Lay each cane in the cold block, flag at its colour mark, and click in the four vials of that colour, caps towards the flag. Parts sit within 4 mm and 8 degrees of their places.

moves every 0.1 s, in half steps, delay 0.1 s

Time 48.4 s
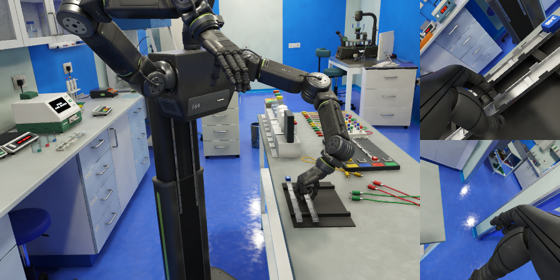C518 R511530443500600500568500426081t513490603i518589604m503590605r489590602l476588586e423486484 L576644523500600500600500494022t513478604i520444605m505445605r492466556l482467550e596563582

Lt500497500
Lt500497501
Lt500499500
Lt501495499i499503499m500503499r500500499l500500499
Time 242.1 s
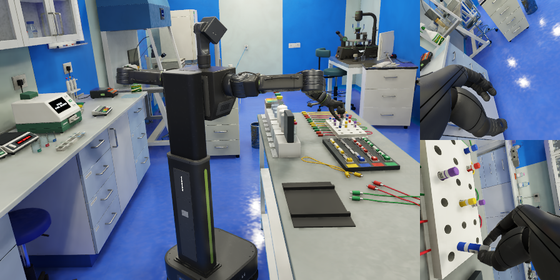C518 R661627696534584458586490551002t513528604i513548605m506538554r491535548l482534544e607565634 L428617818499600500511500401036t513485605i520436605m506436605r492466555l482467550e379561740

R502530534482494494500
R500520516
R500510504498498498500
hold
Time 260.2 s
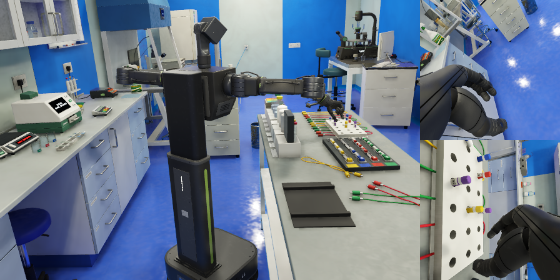C518 R661628705538581456579497561023t512514605i512564605m505537562r492533556l482533550e608573639 L428617818499600500511500401036t513485605i520436605m506436605r492466555l482467550e379562740

R515496656492464494500e514506620
R515496656492464494500e508506628
R515498656492462494500e500508630
R515498656492462494500e490508628
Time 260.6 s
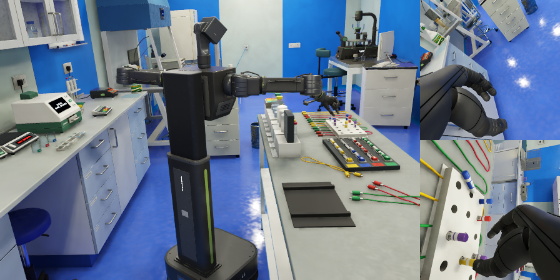C518 R664628726547579459568498574023t512514605i512564605m505537562r492533556l482533550e610574653 L428617818499600500511500401036t513485605i520436605m506436605r492466555l482467550e379561740

R517506652492462492500e480512630
R515520642494464494500
R512548606496470494500
R506568564498480496500
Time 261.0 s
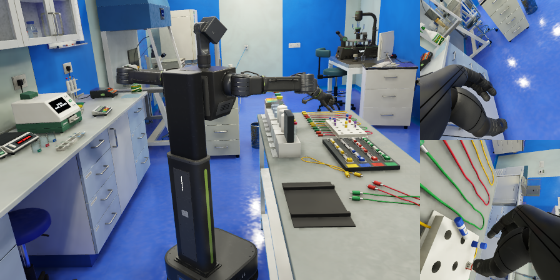C518 R667630752557575467550500586023t512514605i512564605m505537562r492533556l482533550e607576678 L428617818499600500511500401036t513485605i520436605m506436605r492466555l482467550e379561740

R502562526
R502540506500494498500
hold
hold
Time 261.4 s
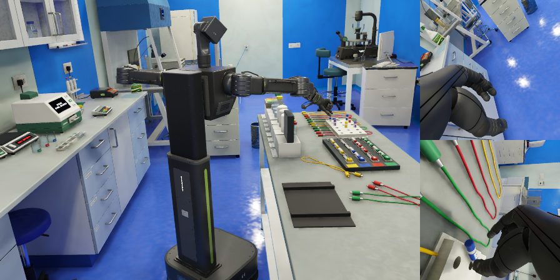C518 R668637756559574469546500589023t512514605i512564605m505537562r492533556l482533550e605581682 L428617818500600500511500401036t513485605i520436605m506436605r492466555l482467550e379561740

hold
hold
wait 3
R500498494
hold
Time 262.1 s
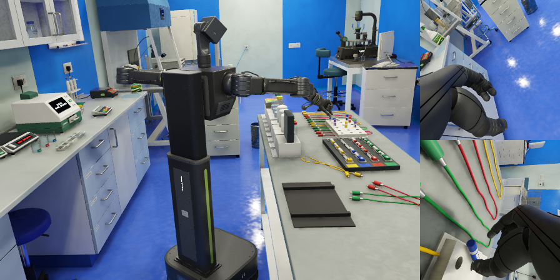C518 R668638756560574469546500589023t512514605i512564605m505537562r492533556l482533550e604581682 L428617818500600500511500401036t513485605i520436605m506436605r492466555l482467550e379561740

hold
hold
hold
R498510498t500506500i500494500
R498520498t500512500i500489500
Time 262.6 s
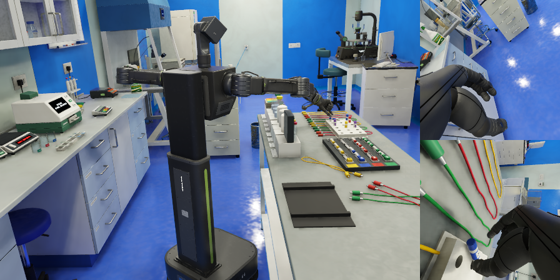C518 R668638755560574469546500589023t513515605i512564605m505537562r492533556l482533550e605581682 L428617818500600500511500401036t513485605i520436605m506436605r492466555l482467550e379561740

R498528498t500512500i501488500
R500526498t500507500
R500518498t501505499i501494499m500500499r500500498l500500499
Rt500502500i500498500m500500501r500500499l501500500
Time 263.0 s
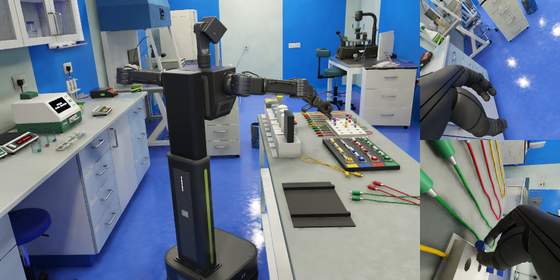C518 R668642755560574469546500589005t512526605i513551605m505537562r492533556l482533550e604583683 L428617818500600500511500401036t513485605i520436605m506436605r492466555l482467550e379561740

Rt500502499
Rt501506498i500495498m500500499r500501499l500501499
Rt502507498i501493498m500500497r500500497l500500498
Rt501507498
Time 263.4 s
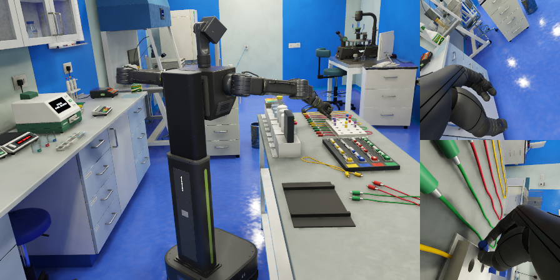C518 R668642755560574469546500589003t512528604i513550605m505537562r492534554l482533549e604584683 L428617818500600500511500401036t513485605i520436605m506436605r492466555l482467550e379561740

Rm500500497r500500498l501500498
Rm500500497r500500498l501500498
R500496496t502507498r500500498
R500470496506504504500m500500497r500500498l500500498
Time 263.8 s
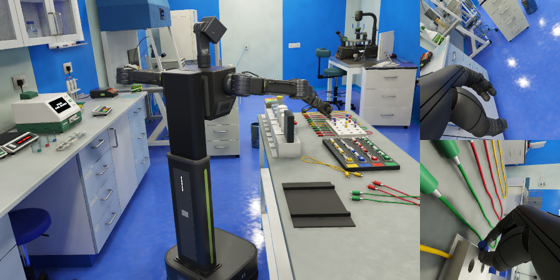C518 R668642755560574469546500589003t512528604i513549605m505537558r492534551l483533547e604584683 L428617818500600500511500401036t513485605i520436605m506436605r492466555l482467550e379561740

R502442496512508508500
R502424494522514514500e516458476
R502420490530518520500m500500498r500501499l500501499e518462470
R502428480536522524500e518466458
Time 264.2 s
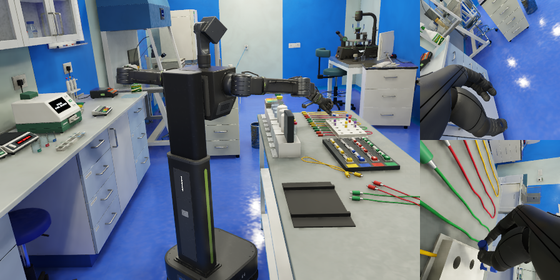C518 R668634755554580473551495586003t513528604i513550605m506537555r492534550l482533545e606579679 L428617818500600500511500401036t513485605i520436605m506436605r492466555l482467550e379561739

R502436468540526526500
R500450452542526526500
R498464440542526526500r500501499l500501499
R498478432542526526500
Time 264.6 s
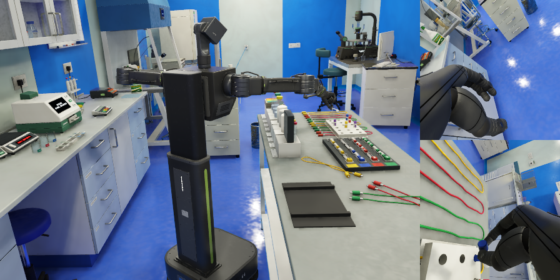C518 R667625750539591485563485576003t513528604i513550605m506537554r492535549l482534544e609576669 L428617818500600500511500401036t513485605i520436605m506436605r492466555l482467550e379562739

R498486428540526526500
R498492426540526528500
R496494426540526528500
R496496426542526526500
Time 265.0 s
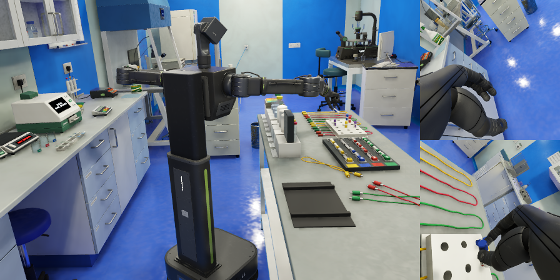C518 R667624740525597501575480563003t513528604i513550605m506537554r492535548l482535544e610576655 L428617818500600500511500401036t513485605i520436605m506436605r492466555l482467550e379562740

R496498426542526526500
R496498426542526526500
R496498426540526528500
R496498426540526528500
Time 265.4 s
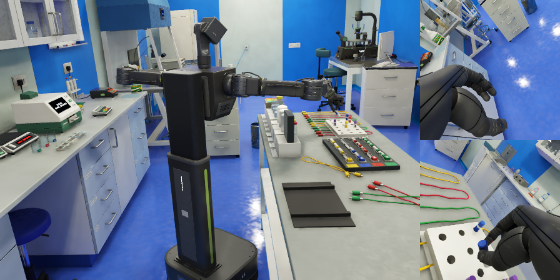C518 R666624729512597520586479547003t513528604i513550605m506537554r492535548l482535544e608577641 L428617818500600500511500401036t513485605i520436605m506436605r492466555l482467550e379562740

R496498426540526526500
R494500424540526526500
R494498424542526526500
R494500426542524526500
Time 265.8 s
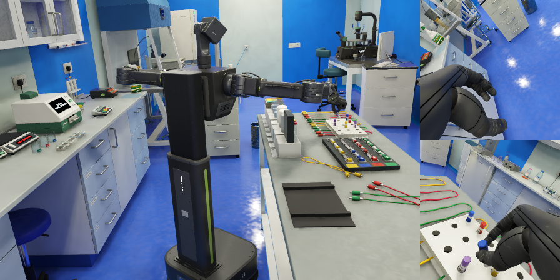C518 R665624720504593537593483533003t513528604i513550605m506537554r492535548l482535544e606577632 L428617818500600500511500401036t513485605i520436605m506436605r492466555l482467550e379562740

R494500426542524526500
R494502426542526526500
R494504428540526528500
R492514430540526528500
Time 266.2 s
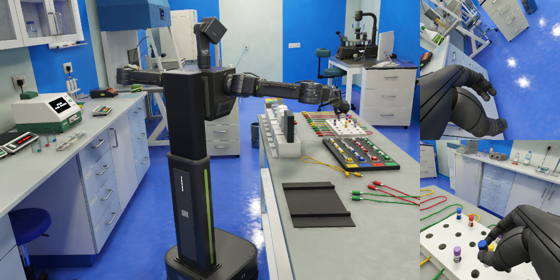C518 R664624708498581558599492515003t513528604i513550605m506537554r492535548l482535544e600575619 L428617818500600500511500401036t513485605i520436605m506436605r492466555l482467550e379562740

R492526438540524526500t500506498
R496544452534522522500
R496556470526516516500
R498548486516510512500
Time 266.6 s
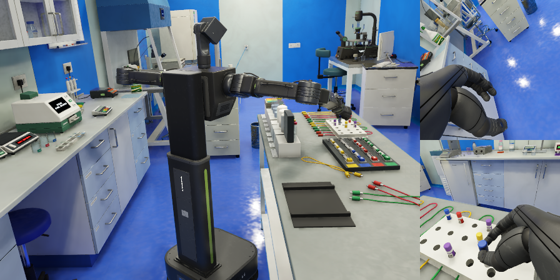C518 R663629701496568573600503502003t512528604i513550605m506537554r492535548l482535544e597574613 L428617817500600500511500401036t513485605i520436605m506436605r492466555l482467550e379562740

hold
R498512498
hold
hold
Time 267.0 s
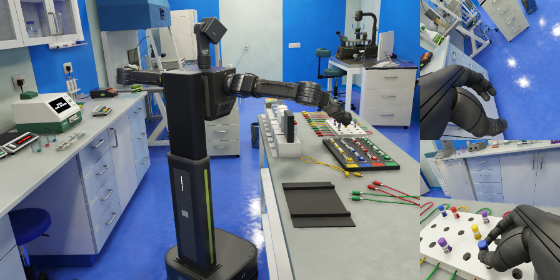C518 R663633700496565575600506500003t512528604i513550605m506537554r492535548l482535544e597575614 L428617818500600500511500401036t513485605i520436605m506436605r492466555l482467550e379562740

hold
hold
R498498500
R498498502
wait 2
R498498500
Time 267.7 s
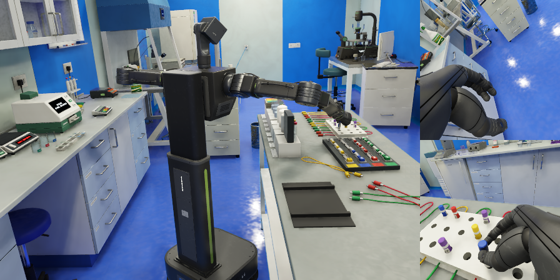C518 R663633701496566575600506500003t512528604i513550605m506537554r492535548l482535544e597575614 L428617818500600500511500401036t513485605i520436605m506436605r492466555l482467550e379562740

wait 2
R498500496502502488500
R496504494504502480500
R494506496506500480500
R492508498
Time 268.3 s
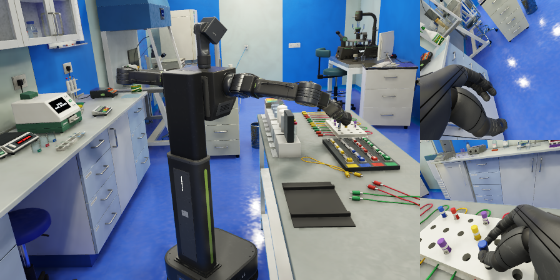C518 R663633700500565576600500499003t512528604i513550605m506537554r492535548l482535544e597576613 L428617818500600500511500401036t513485605i520436605m506436605r492466555l482467550e379562740

R496512500
R498516500
R498516500
R498518498
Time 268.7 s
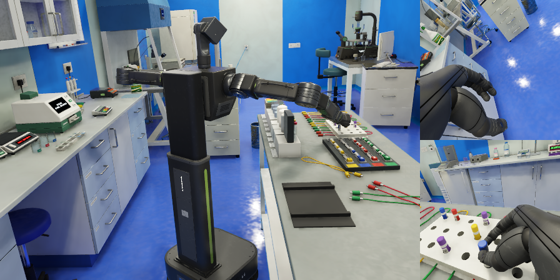C518 R663635700502564577600496500003t512528604i513550605m506537554r492535548l482535544e597577614 L428617818500600500511500401036t513485605i520436605m506436605r492466555l482467550e379562740

R498516498
R498516498
hold
hold
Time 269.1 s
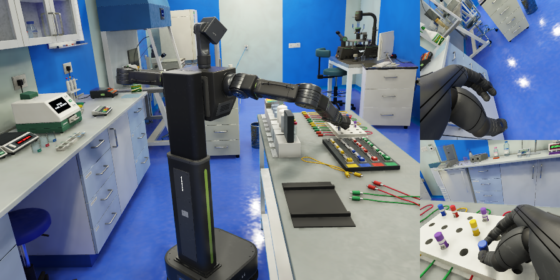C518 R663637700502564577600496500003t512528604i513550605m506537554r492535548l482535544e597578614 L428617818500600500511500401036t513485605i520436605m506436605r492466555l482467550e379562740

hold
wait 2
Rt500503499i500497499
Rt499500500i500499500
Rt500499500i500501500
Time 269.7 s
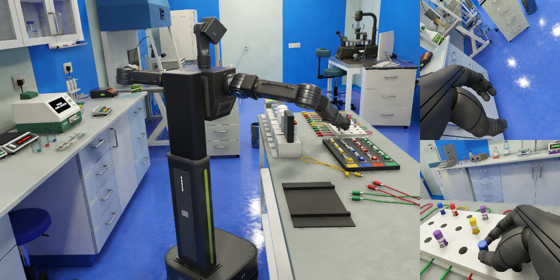C518 R663638700502564577600496500003t512528604i513550605m506537554r492535548l482535544e597578614 L428617818500600500511500401036t513485605i520436605m506436605r492466555l482467550e379562740

Rt500499500i500502500
Rt501498500i500503500
Rt501497500i500503500
Rt501491500i500509500m500499502r500500502l500500501
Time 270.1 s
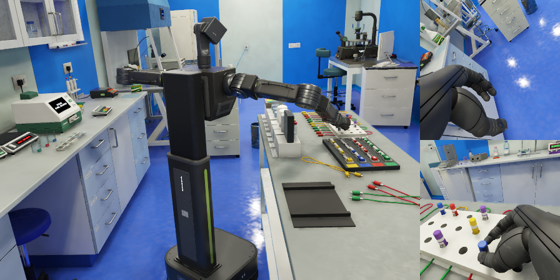C518 R663638700502564577600496500006t512526604i513552605m506537554r492535548l482535544e597578614 L428617818500600500511500401036t513485605i520436605m506436605r492466555l482467550e379562740

Rt500490500i499511500m500500504
Rm500500505r500499505l501498503
Rm500500505l500499503
Rm500500504r500499504
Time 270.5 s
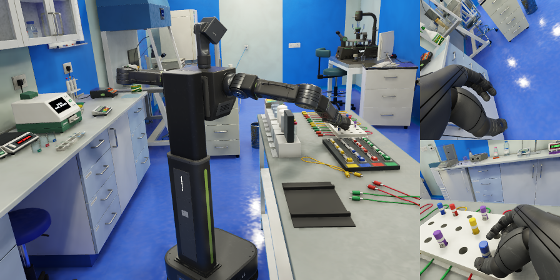C518 R663638700502564577600496500021t512516604i513563605m506537558r492534552l482534546e597578614 L428617818500600500511500401036t513485605i520436605m506436605r492466555l482467550e379562740

Rl500500501
R500498500492498498500t501499501m500500502l500499503
R500494502480492494500r500500501
R500492504466488490500
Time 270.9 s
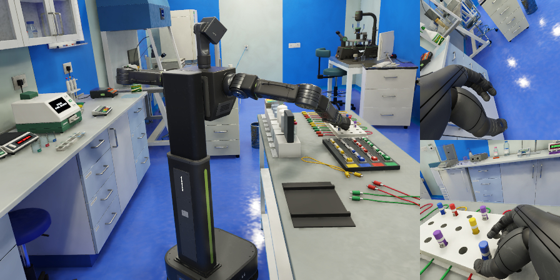C518 R663638700502565576600496501023t512515604i512564605m506536562r492534555l482533549e598578615 L428617818500600500511500401036t513485605i520436605m506436605r492466555l482467550e379562740

R500492506458484486500
R498492506454482486500
R496494506452482486500
R496494506452482488500
